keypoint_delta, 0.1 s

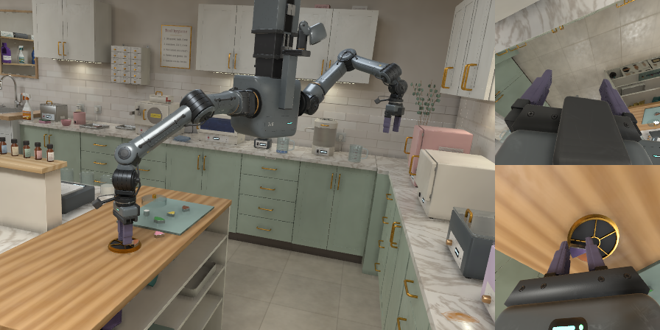R -371 581 1260, 0 100 0, -61 0 79, 32. L 727 227 1960, 0 100 0, -71 0 -71, 94. Base. Camera 1506, 2 23 97, 100 -8 0

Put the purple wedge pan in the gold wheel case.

R500501500480500525520500475 L500500500 B500500500
